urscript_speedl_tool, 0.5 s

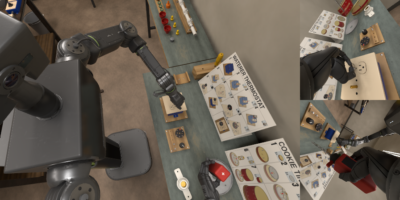R 213 662 -1, 66 26 71, -73 0 68, 36, tips 19 10 104, 17 59 106, 2 57 106, -10 55 102, -24 83 88. L 107 845 331, 9 99 8, -67 0 75, 0, tips 15 -30 90, 16 -46 92, 5 -38 52, -8 -35 49, -17 -34 46. Base. Camera 953, -5 92 40, 100 6 0

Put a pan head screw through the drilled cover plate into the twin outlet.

speedl(in_tool([0.000, 0.000, 0.000, 0.00, 0.00, 0.00]), a=5) # right
rq_move(189) # right
set_thumb([0.000, 0.000, 0.000]) # right
set_index([0.000, 0.000, 0.000]) # right
set_middle([0.000, 0.000, 0.000]) # right
set_ring([0.000, 0.000, 0.000]) # right
set_little([0.000, 0.000, 0.000]) # right
speedl(in_tool([0.007, 0.000, 0.013, 0.00, 0.00, 0.00]), a=5) # left
rq_move(254) # left
set_thumb([0.000, 0.000, 0.000]) # left
set_index([0.000, 0.000, 0.000]) # left
set_middle([0.000, 0.000, 0.000]) # left
set_ring([0.000, 0.000, 0.000]) # left
set_little([0.000, 0.000, 0.000]) # left
set_base([0.000, 0.000, 0.000])
